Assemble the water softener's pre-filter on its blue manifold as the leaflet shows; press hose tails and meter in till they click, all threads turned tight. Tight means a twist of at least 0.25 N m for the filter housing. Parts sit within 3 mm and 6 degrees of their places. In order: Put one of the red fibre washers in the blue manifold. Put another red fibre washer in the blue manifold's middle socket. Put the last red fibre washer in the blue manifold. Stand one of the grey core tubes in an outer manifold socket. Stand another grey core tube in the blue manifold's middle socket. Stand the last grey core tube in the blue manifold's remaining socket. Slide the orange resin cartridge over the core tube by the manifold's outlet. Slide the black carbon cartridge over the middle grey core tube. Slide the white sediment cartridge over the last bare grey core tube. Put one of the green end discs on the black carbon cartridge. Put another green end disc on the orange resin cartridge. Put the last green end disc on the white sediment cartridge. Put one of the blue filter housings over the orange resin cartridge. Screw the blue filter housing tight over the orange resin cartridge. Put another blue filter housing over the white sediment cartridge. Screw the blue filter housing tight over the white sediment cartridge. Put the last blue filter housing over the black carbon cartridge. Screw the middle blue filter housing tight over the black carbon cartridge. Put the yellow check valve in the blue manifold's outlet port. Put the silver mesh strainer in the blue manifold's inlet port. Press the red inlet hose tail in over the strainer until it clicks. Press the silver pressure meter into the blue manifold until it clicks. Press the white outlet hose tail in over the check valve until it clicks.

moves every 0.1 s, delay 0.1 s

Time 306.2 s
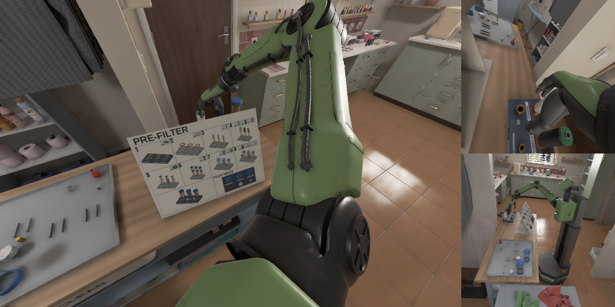C548 R476598396497600499401498512071t515504625i524590626m506590626r490541566e537517344 E451548

hold
hold
B500500502
B500500507
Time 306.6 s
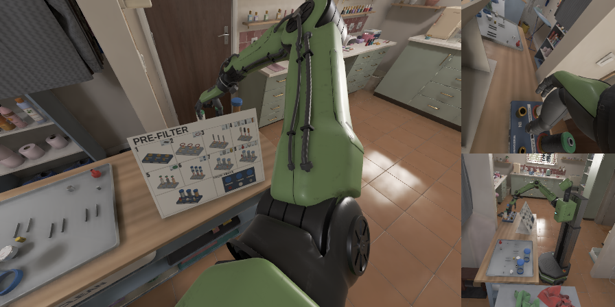C548 R475598395498600500400498509071t515504625i524590626m506590626r490541566e537517344 E451548

B500500516
B500500526
R499500499 B500500535
B500500542
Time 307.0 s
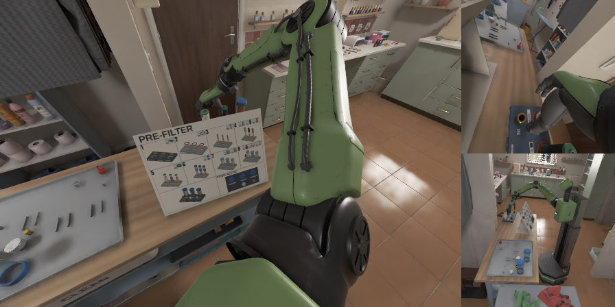C548 R475598395498600499400498509071t515504625i524590626m506590626r490541566e537517344 E451548

B500500550
R499499499 B500500557
B500500563
B500500568
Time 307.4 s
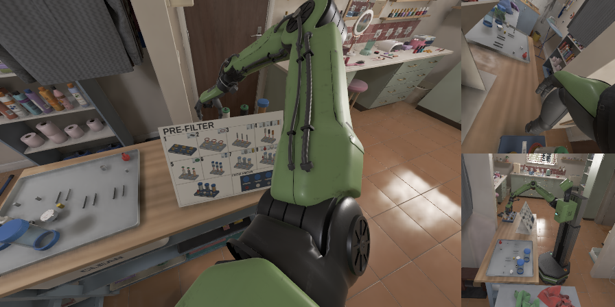C548 R475598395498600499400498509071t515504625i524590626m506590626r490541566e537517344 E451548

B500500573
B500500577
B500500581
R499500499 B500500583
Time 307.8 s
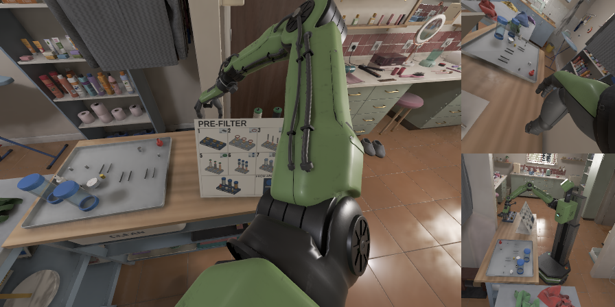C548 R475598395498600499400498509071t515504625i524590626m506590626r490541566e537516343 E451548

B500500585
B500500585
B500500585
B500500583
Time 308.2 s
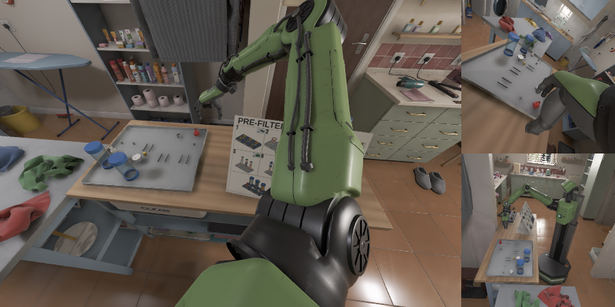C548 R475598394498600500400498509071t515504625i524590626m506590626r490541566e537516343 E451548

B500500581
B500500577
B500500573
B500500569
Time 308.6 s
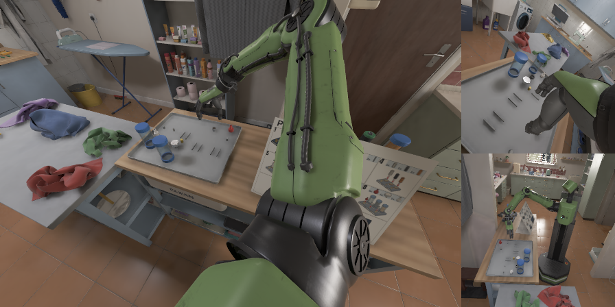C548 R475598394498600500400498509071t515504625i524590626m506590626r490541566e537516343 E451548

B500500563
B500500556
R501499500 B500500549
B500500542
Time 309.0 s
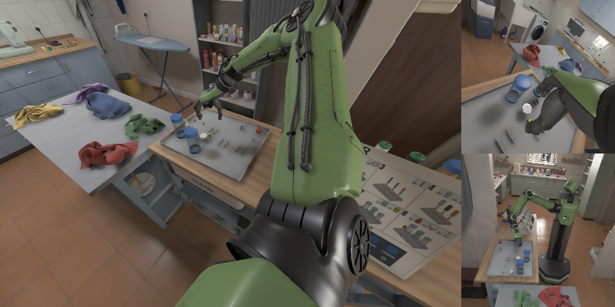C548 R475598394498600500400498509071t515504625i524590626m506590626r490541566e535516344 E451548

R502500500 B500500533
B500500524
B500500516
B500500508
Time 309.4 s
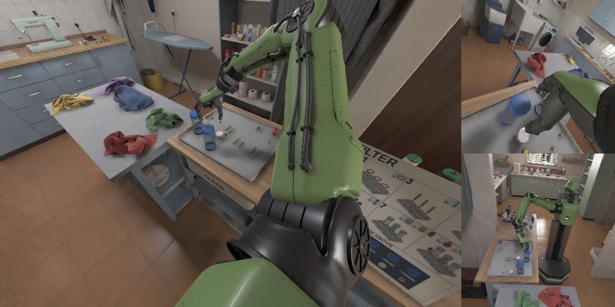C548 R475598395498600499400498509071t515504625i524590626m506590626r490541566e537517344 E451548

hold
hold
R500498495500495500500
R500496490500489499500
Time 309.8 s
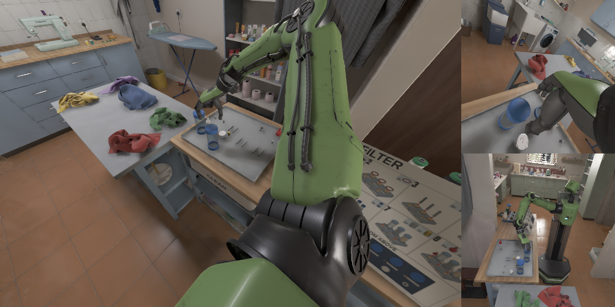C548 R475598395498600499400498508071t515504625i524590626m506590626r490541566e537517343 E451548

R501496487500486499500
R501498487500487499500
R501503490500491499500
R501507494
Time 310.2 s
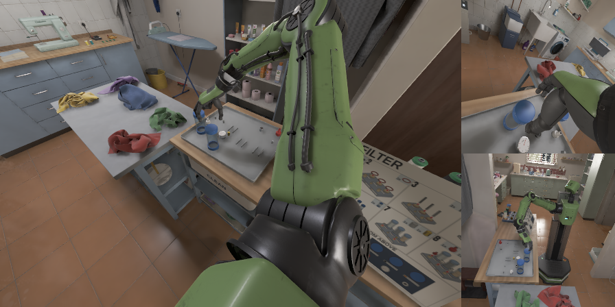C548 R476597390499600500400499492071t515504625i524590626m506590626r490541566e536516343 E451548

R500506497500499500500
hold
R499500499
hold
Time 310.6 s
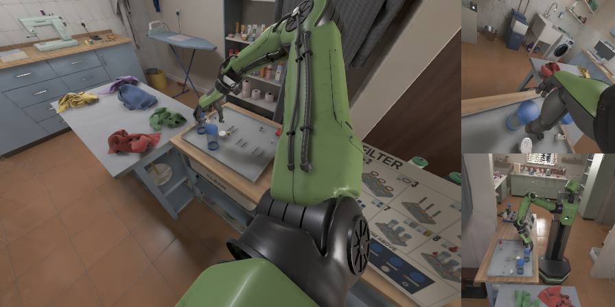C548 R476599388500600500401500488071t515504625i524590626m506590626r490541566e536516343 E451548

hold
hold
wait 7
R500508501500503500500
R500516501500507500500
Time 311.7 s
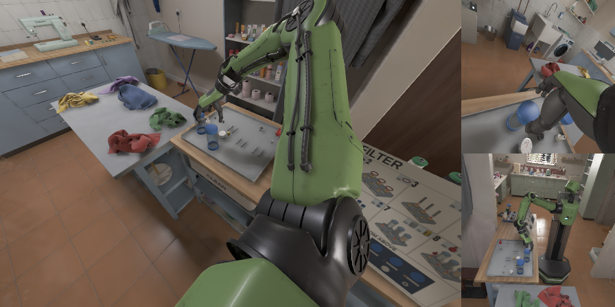C548 R476599388500600500401500489071t515504625i524590626m506590626r490541566e536517344 E451548

R500519501500509500500
R499518501500509500500
R499517500500509500500
R499515499500508500500
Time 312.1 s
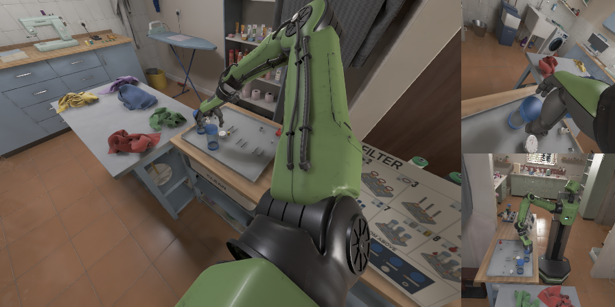C548 R476606389500600500400500500071t515504625i524590626m506590626r490541566e537519344 E451548

R500509500500505500500
R500504500500502500500
hold
hold
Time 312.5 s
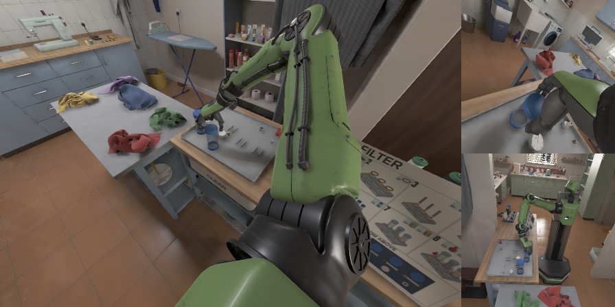C548 R476610389500600500400500508071t515504625i524590626m506590626r490541566e537520345 E451548

Rt500503500i500497500m500496500
Rt500511500i500490500m500488500
Ri500490500
Rt500510500i500490500m501495500
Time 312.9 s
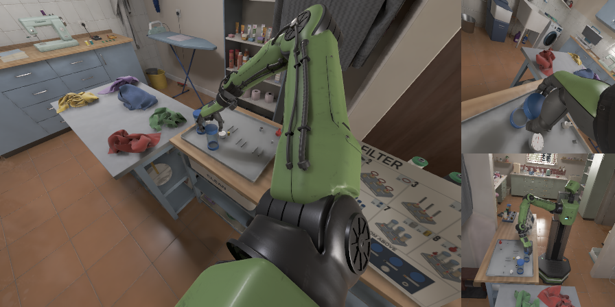C548 R476611389500600500400500508054t515512625i524582626m506580626r490541566e537520345 E451548

Rt500497500i500499500
Rt500507499i499497499m500495498r500500499
Rt501518497i499492498m499490497r500500497
Rt502527495i499488498m499487497
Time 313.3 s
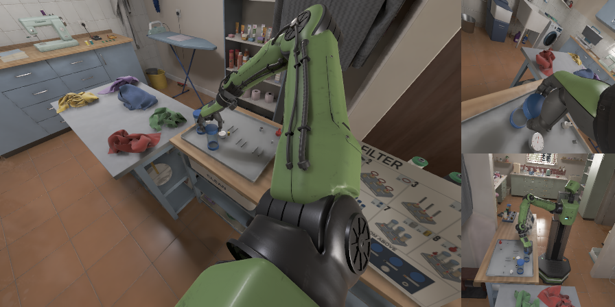C548 R476610389500600500400500508053t515512625i524580625m506579625r490541565e537520345 E451548

Rr500500497
Rt502527495i499486498m500485497r500500497
Rt501526495
Rr500500497
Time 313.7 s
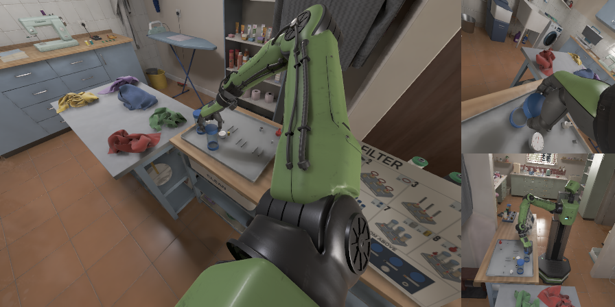C548 R476611389500600500400500508050t516513624i524579625m505578625r490541561e537520345 E451548

hold
R500498500r500501497
R499491500500496500500
R499483501500493500500
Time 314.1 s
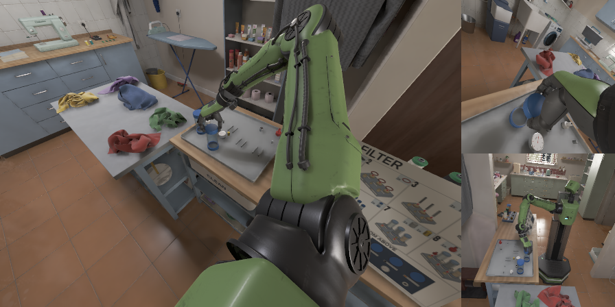C548 R475609389500600500400500506050t515513624i524579625m506578625r490541558e537520345 E451548

R496479503500496500500r500501498
R492478507499503500500
R486477510500509499500
R483476513500512499500
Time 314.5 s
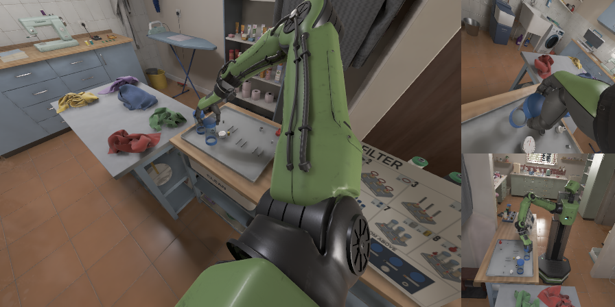C548 R472600391500600499400500508050t515513624i524579625m506578625r490542556e534515343 E451548

R483478511501511500500
R487482509501509500500
R493490505
R498497502500502500500
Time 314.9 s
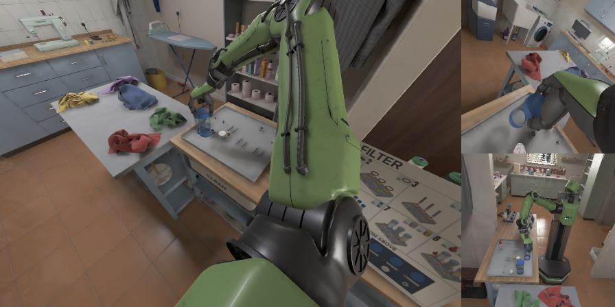C548 R467593395501600500402501520050t515513624i524579625m506578625r490542556e529511342 E451548

hold
hold
hold
B500500496
R500499500 B500500488
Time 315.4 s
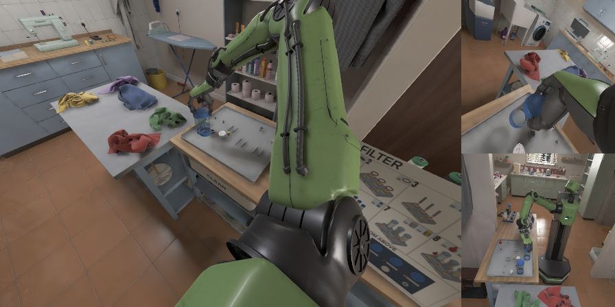C548 R467593395501600500402501521050t515513624i524579625m506578625r490542556e529511342 E451548

B500500478
R502499500 B500500469
B500500460
B500500452
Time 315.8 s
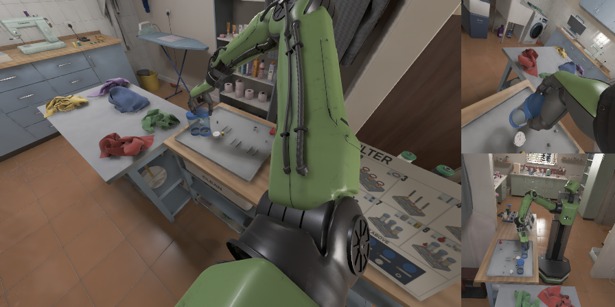C548 R467593396501600500402501521050t515513624i524579625m506578625r490542556e530511342 E451548

B500500445
R501500500 B500500438
B500500432
B500500427
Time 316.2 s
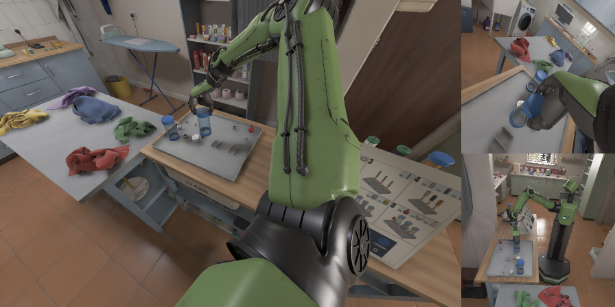C548 R467593396501600500402501521050t515513624i524579625m506578625r490542556e530511342 E451548

R501499500 B500500423
B500500419
B500500417
B500500416
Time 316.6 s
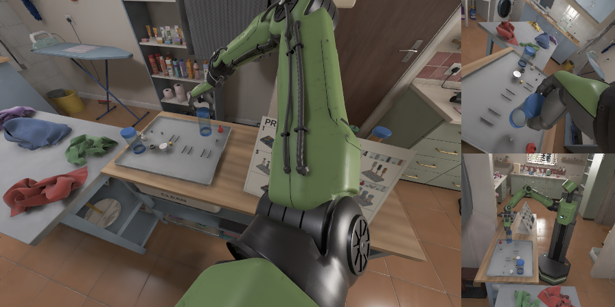C548 R468593396501600500402501521050t515513624i524579625m506578625r490542556e533512341 E451548

B500500416
B500500416
B500500418
B500500420
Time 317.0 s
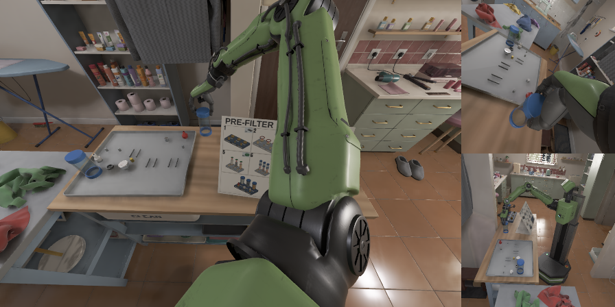C548 R468593396501600500402501521050t515513624i524579625m506578625r490542556e530512342 E451548

B500500425
B500500430
B500500435
R499499499 B500500441
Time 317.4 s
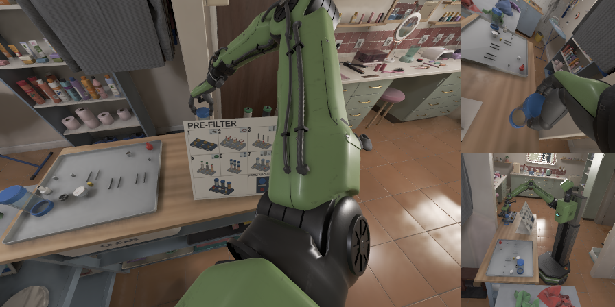C548 R468593396500600500402500521050t515513624i524579625m506578625r490542556e530512342 E451548

B500500449
B500500457
B500500465
R498500499 B500500474
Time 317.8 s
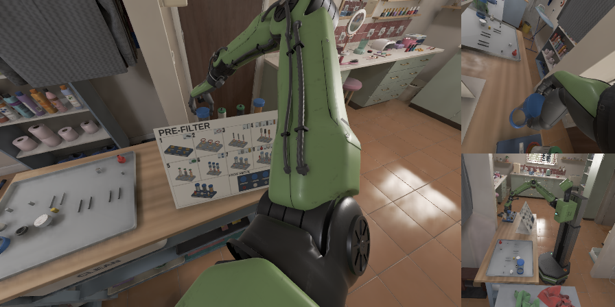C548 R467593396500600500402500521050t515513624i524579625m506578625r490542556e531512342 E451548

B500500483
R498499499 B500500492
hold
hold
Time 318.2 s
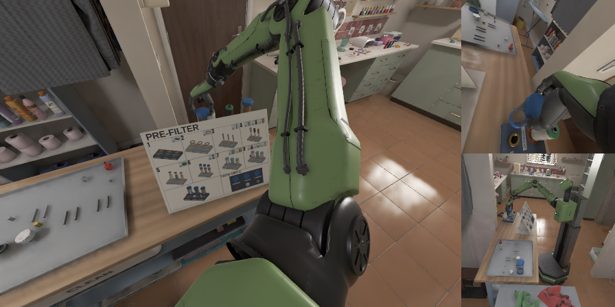C548 R467593396501600500402501521050t515513624i524579625m506578625r490542556e529511342 E451548

hold
hold
R498486504500502500500
R496472509499503501500e496492496
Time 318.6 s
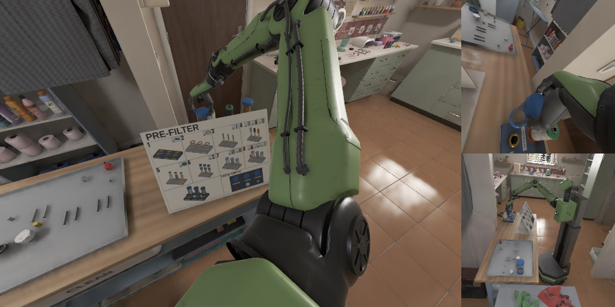C548 R467593396501600500402501521050t515513624i524579625m506578625r490542556e529510342 E451548

R495461512499505502500
R496459512498506502500
R498461515499506501500
R502471516500505500500
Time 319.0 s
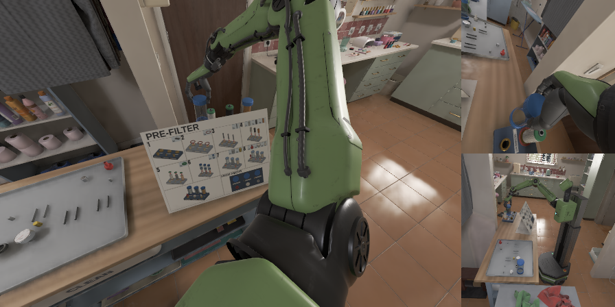C548 R465576401498600498404499528050t515513624i524579625m506578625r490542556e527506339 E451548

R507480521501506500500
R512486525502507500500
R515493526502507500500
R514500524501507499500
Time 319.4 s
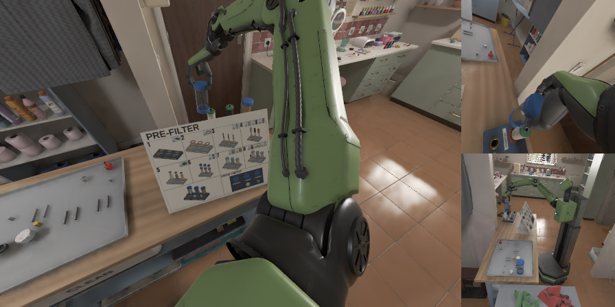C548 R468569409498600499407498536050t515513624i524579625m506578625r490542556e525507340 E451548

R510507517500506498500
R505511509500504498500
R502508504
hold
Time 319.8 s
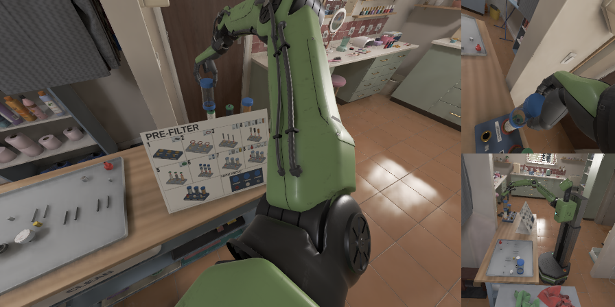C548 R473571416500600500410500543050t515513624i524579625m506578625r490542556e523512342 E451548

R500500500
hold
hold
hold
hold
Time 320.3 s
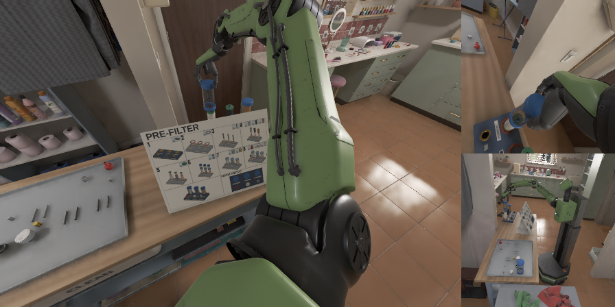C548 R473572416500600500410500543050t515513624i524579625m506578625r490542556e523512343 E451548

hold
R500499499
Ri497487498m501486496r500501500
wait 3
R500499500
hold
hold
R500502500500499499500
R499504500501498498500
R499503500
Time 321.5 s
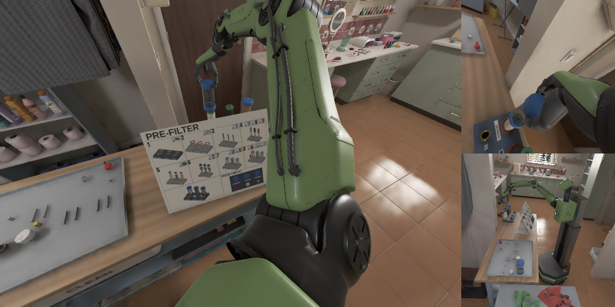C548 R473572416501600500410500543050t515513624i523579625m506578625r490543556e523512343 E451548

hold
R500502499
R500504499
R500505500
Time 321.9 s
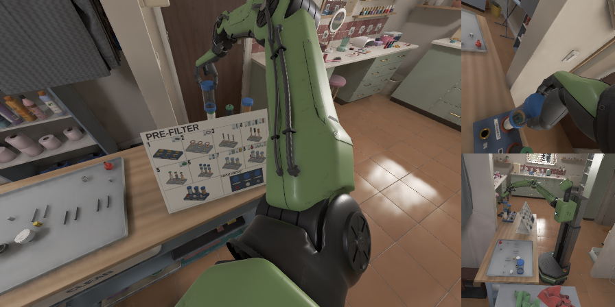C548 R473574416502600501409501542050t515513624i523579625m506578625r490543556e523513343 E451548

R500505500
hold
hold
hold
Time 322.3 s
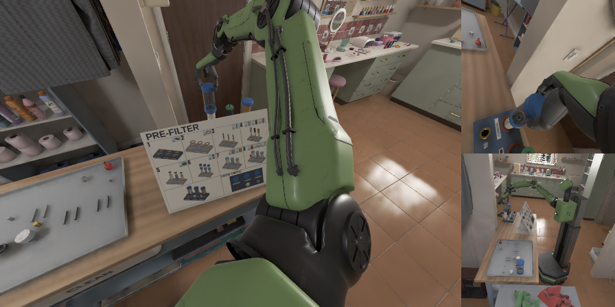C548 R473576416502600501409501542050t515513624i523579625m506578625r490543556e523513343 E451548

R500509500500502500500
R500518500500503500500
R500523500500503500500
R500523500500504500500
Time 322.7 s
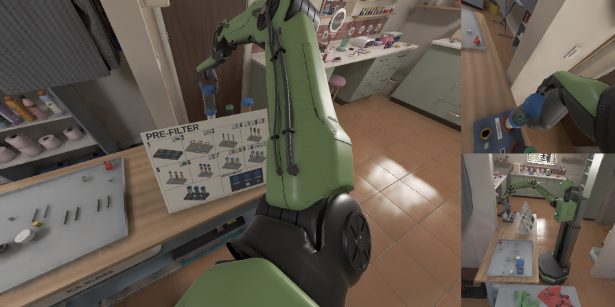C548 R473579417502600501410501544050t515513624i523579625m506578625r490543556e523514344 E451548

R500523500500504500500
R499522499500505500500
R499522500500505500500
R500522500500506500500
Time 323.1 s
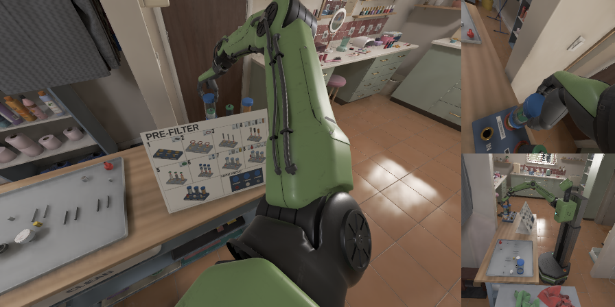C548 R473589416502600500413501549050t515513624i523579625m506578625r490543556e523516345 E451548

R500521500500506500500
R500518500501505500500
R500514500501504500500
R500510500500503500500
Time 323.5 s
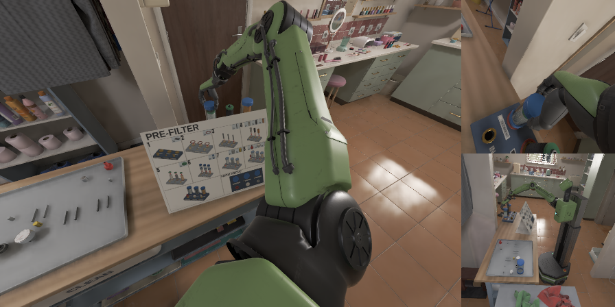C548 R473598417502600501417501556050t515513624i523579625m506578625r490543556e523519346 E451548

R500506499500502500500i499487499
hold
R500500499
hold
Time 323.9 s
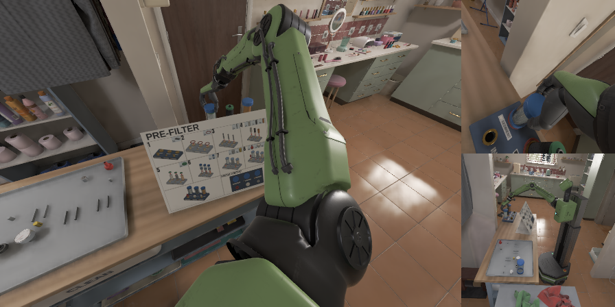C548 R473601417502600501419501559050t515513624i524579626m506578625r490543556e522520346 E451548

R500500500499501500500
R501500500498505502500
R501500500496509504500
R502500500495512506500
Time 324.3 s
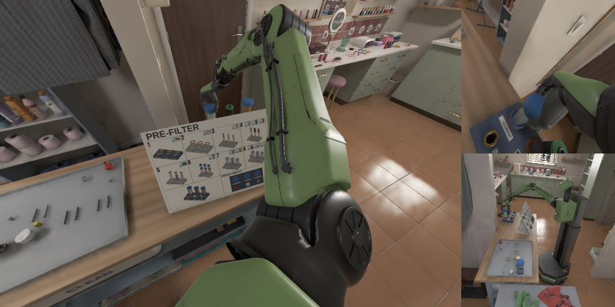C548 R473601417500600499422500563050t515513624i524579626m507578625r490543556e523520346 E451548

R502500501494514507500
R502500501493516508500
R502501501493516508500
R502501500493516509500
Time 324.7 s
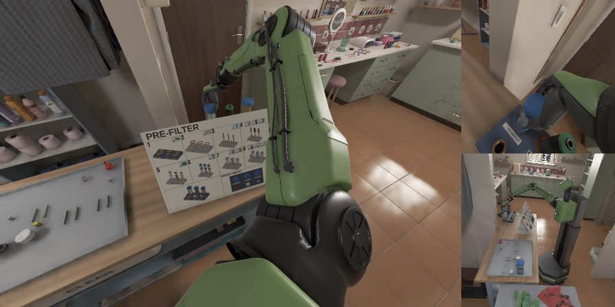C548 R473601417486598490439500579050t514513624i524579626m507578625r490543556e526521347 E451548

R502501500494515509500
R503501500494515510500
R503501499495515510500
R502501499496513509500
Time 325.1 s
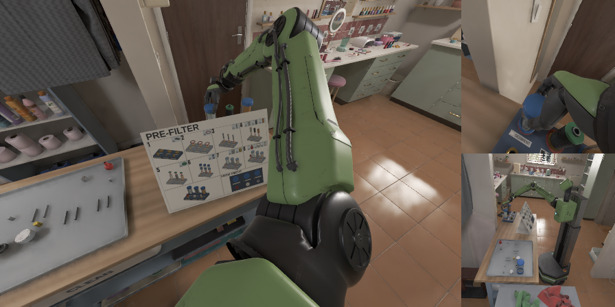C548 R473601417472595486455500589050t514513624i524579626m507578625r490543556e529521347 E451548

R502501499497510507500
R501501499498508506500
R501501499498507506500t503527495m499487498
hold
